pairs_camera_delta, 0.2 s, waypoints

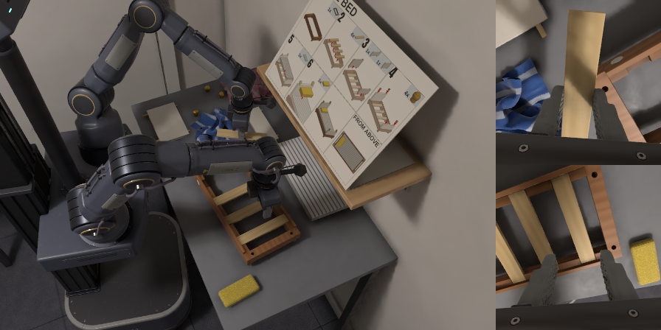R 43 109 1244, -1 59 81, 28 78 -56, 44. L -18 -103 1496, -1 59 81, -13 80 -59, 29. Base. Camera 2019, 1 -59 -81

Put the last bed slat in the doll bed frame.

R: position x=+0 y=+0 z=+0 | L: position x=-12 y=+19 z=-15 rotation rx=+0.1 ry=-5.1 rz=-6.8 grip=-5 | base forward=+0 left=+0 turn_left=+0.0
